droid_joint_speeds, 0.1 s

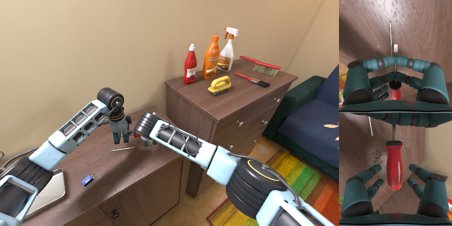R joints 68 -16 -77 57 31 -68 53, 569 197 92, 58 24 -78, 72 29 63, 56, tips 18 -36 131, 19 35 131, -19 36 131, -19 -36 131. L joints 45 43 -35 91 -127 105 48, 530 304 75, 8 2 -100, 93 37 9, 0, tips 19 6 108, 19 -6 108, -19 -6 108, -19 6 108. Torso joints 660. Camera 139 19 572, 76 15 -63, 19 -98 0

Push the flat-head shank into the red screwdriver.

[0.01, 0.09, 0.01, 0.22, 0.00, -0.13, 0.06, 0.50, 0.000, 0.000, 0.000, 0.000, 0.000, 0.000, 0.000, 0.000, 0.000, 0.000, 0.000, 0.000, 0.00, 0.00, 0.00, 0.00, 0.00, 0.00, 0.00, 1.00, 0.000, 0.000, 0.000, 0.000, 0.000, 0.000, 0.000, 0.000, 0.000, 0.000, 0.000, 0.000, 0.000]
